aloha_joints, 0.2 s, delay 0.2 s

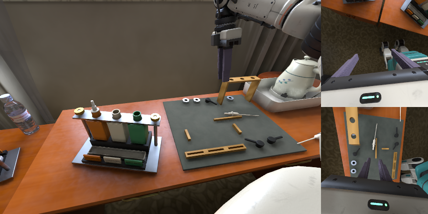R joints 131 57 -127 58 -74 114 117, 423 -538 193, -25 -2 -97, -82 53 20, 30. L joints 6 138 33 100 -32 109 -147, 281 301 367, 0 0 -100, 0 -100 0, 128. Torso joints 209. Base. Head -34 37. Camera 142 -49 432, 66 -44 -61, -56 -83 0
[0.112, 2.401, 0.576, 1.738, -0.560, 1.904, -2.570, 1.00, 2.290, 0.996, -2.220, 1.020, -1.291, 1.995, 2.047, 0.24, 0.209, 0.000, 0.000, 0.000, -0.593, 0.652]

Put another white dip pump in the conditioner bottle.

[0.111, 2.400, 0.576, 1.739, -0.560, 1.904, -2.570, 1.00, 2.196, 1.167, -2.250, 1.200, -1.374, 1.835, 2.086, 0.24, 0.209, 0.000, 0.000, 0.000, -0.592, 0.652]
